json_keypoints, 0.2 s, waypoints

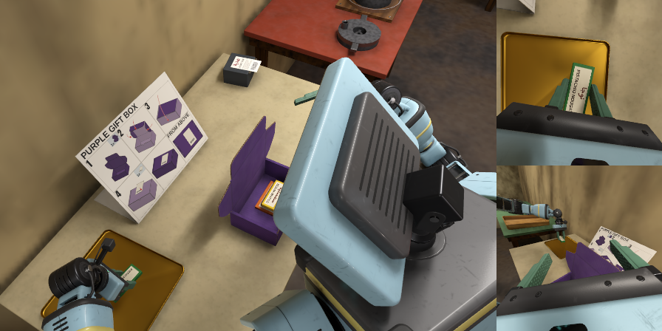R 473 -90 401, 20 97 -14, 92 -14 37, 110. L 458 477 113, 17 -37 -91, -91 -41 0, 39. Base. Camera -29 380 1107, 52 -30 -80, -51 -86 0
{"right": {"points": [449.2, -206.2, 417.4, 413.7, -81.1, 376.3, 533.0, -98.7, 424.8]}, "left": {"points": [438.1, 521.2, 222.6, 431.0, 464.5, 113.0, 484.9, 488.8, 112.9]}, "base": [0.0, 0.0, 0.000]}

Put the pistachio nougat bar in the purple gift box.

{"right": {"points": [449.1, -206.6, 417.6, 413.7, -81.3, 376.6, 533.1, -99.3, 424.9]}, "left": {"points": [452.6, 484.0, 236.8, 446.5, 428.2, 127.3, 496.6, 449.5, 127.2]}, "base": [0.0, 0.3, 0.000]}
